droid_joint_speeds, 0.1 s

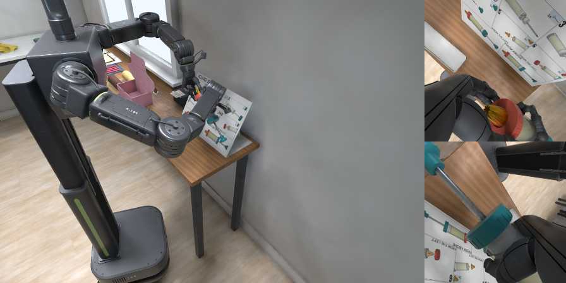R joints 64 34 -73 92 -87 67 29, 533 -25 1112, 52 64 -57, -79 9 -61, 0, tips 14 31 101, 18 47 103, 4 35 98, -10 40 100, -23 54 91. L joints 92 36 -97 110 -92 65 4, 490 18 1181, 28 -78 -56, 20 -53 83, 45, tips 12 -7 104, 20 -66 105, 5 -65 105, -9 -35 47, -18 -35 43. Torso joints 929. Base. Camera 283 -918 1725, 21 74 -64, 96 -27 0

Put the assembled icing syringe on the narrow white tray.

[0.00, 0.00, 0.00, 0.00, 0.00, 0.00, 0.00, 1.00, 0.000, 0.000, 0.000, 0.004, 0.017, 0.010, 0.000, 0.000, 0.000, 0.009, -0.019, -0.008, 0.000, 0.000, 0.000, 0.09, 0.02, -0.13, 0.28, -0.60, 0.00, -0.10, 0.62, 0.000, 0.000, 0.000, 0.000, 0.000, 0.000, 0.000, 0.000, 0.000, 0.000, 0.000, 0.000, 0.000, 0.000, 0.000, 0.000, 0.000, 0.000, 0.00]
